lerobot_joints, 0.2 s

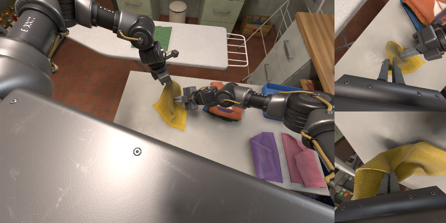R joints 65 7 -112 75 -16 -1 20, 500 117 856, 8 72 -69, -74 -42 -53, 4. L joints 89 34 -114 107 -49 -15 108, 522 179 951, 20 -23 -95, -76 -65 0, 11. Torso joints 856. Base. Camera 108 22 1530, 41 16 -90, 36 -93 0
{"right_j1.pos": 65.2, "right_j2.pos": 7.2, "right_j3.pos": -111.6, "right_j4.pos": 75.4, "right_j5.pos": -15.6, "right_j6.pos": -1.4, "right_j7.pos": 19.8, "right_grip.pos": 3, "left_j1.pos": 88.6, "left_j2.pos": 34.0, "left_j3.pos": -114.3, "left_j4.pos": 106.9, "left_j5.pos": -49.0, "left_j6.pos": -14.6, "left_j7.pos": 108.5, "left_grip.pos": 10, "t1.pos": 855.6, "forward.pos": 0.0, "left.pos": 0.0, "turn_left.pos": 0.0}

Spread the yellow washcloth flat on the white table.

{"right_j1.pos": 71.0, "right_j2.pos": 4.6, "right_j3.pos": -115.7, "right_j4.pos": 75.2, "right_j5.pos": -20.4, "right_j6.pos": 0.0, "right_j7.pos": 19.6, "right_grip.pos": 6, "left_j1.pos": 89.0, "left_j2.pos": 34.6, "left_j3.pos": -114.6, "left_j4.pos": 107.2, "left_j5.pos": -49.3, "left_j6.pos": -13.5, "left_j7.pos": 106.9, "left_grip.pos": 5, "t1.pos": 855.7, "forward.pos": -0.1, "left.pos": 0.0, "turn_left.pos": 0.0}
